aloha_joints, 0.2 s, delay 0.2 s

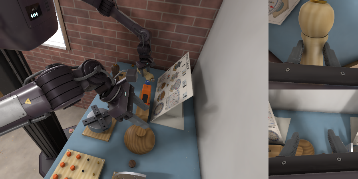R joints -2 40 -4 126 -45 -60 76, 523 -240 318, 74 0 -67, 0 -100 0, 60. L joints 54 40 -78 66 -60 -31 48, 555 313 87, 17 17 -97, -82 -52 -23, 41. Torso joints 947. Base. Camera 481 -518 680, 1 74 -67, 100 6 8
[0.950, 0.703, -1.353, 1.147, -1.052, -0.543, 0.838, 0.37, -0.040, 0.691, -0.072, 2.208, -0.782, -1.050, 1.323, 0.55, 0.947, 0.000, 0.000, 0.000]

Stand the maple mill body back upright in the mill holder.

[0.831, 0.949, -1.281, 1.426, -0.885, -0.413, 0.981, 0.01, -0.040, 0.692, -0.074, 2.207, -0.780, -1.050, 1.321, 0.55, 0.947, 0.000, 0.000, -0.001]
